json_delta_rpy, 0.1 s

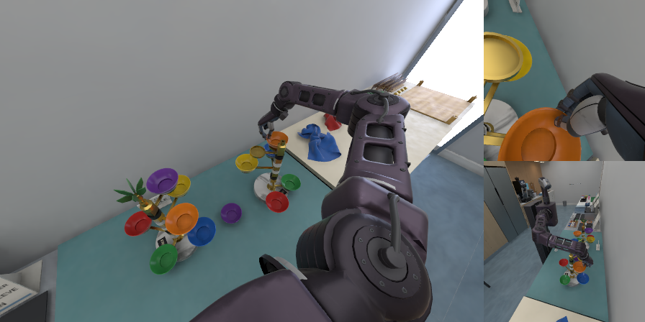R 475 -439 259, -24 -9 -97, 83 49 -25, 0, tips 12 36 104, 19 45 105, 5 45 105, -9 36 47, -18 35 43. Base. Head -36 49. Camera 114 -49 709, 53 -38 -76, -58 -81 0

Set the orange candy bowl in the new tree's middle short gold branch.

{"arm": {"position": {"x": 0.0, "y": 0.4, "z": -3.4}}}
